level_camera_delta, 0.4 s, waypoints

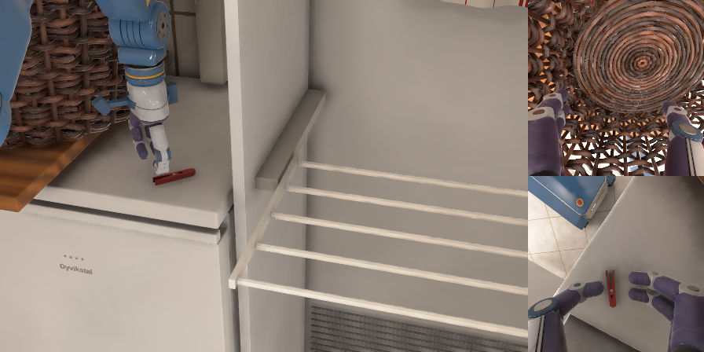R -188 592 1010, -1 100 0, -41 0 91, 29, tips 0 -24 129, 12 23 131, -12 23 131. L -534 412 1183, 0 100 0, 96 0 -29, 126, tips 0 75 145, 12 -74 147, -12 -74 147. Camera 625, -1 52 85, 100 2 0

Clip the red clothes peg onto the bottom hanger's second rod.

R510535492500497499499t500500500i500500500m500500500 L500500500500500500500
